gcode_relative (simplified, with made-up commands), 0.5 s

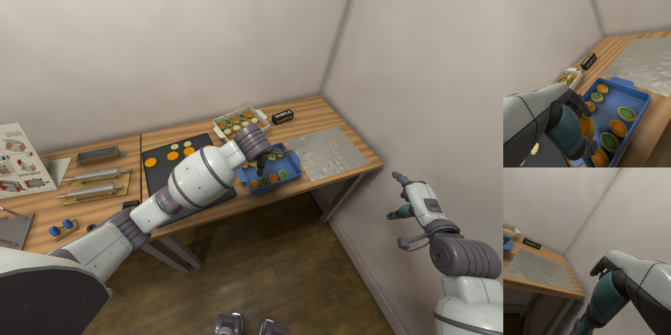R 516 -413 935, 55 -1 -83, 83 -2 55, 86, tips 21 -14 152, 22 130 153, 9 54 93. L 594 50 903, -8 -3 -100, -99 -10 8, 48, tips 21 -24 153, 33 -92 154, 9 -93 155. Base. Head 9 53. Camera 129 11 1518, 59 9 -80, 15 -99 0

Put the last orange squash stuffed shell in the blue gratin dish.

T1 G91 G1 X0.0 Y0.0 Z0.0 A0.0 B0.0 C0.0 S85.8
T2 G91 G1 X53.4 Y-91.6 Z-8.8 A0.6 B1.1 C19.3 S33.2
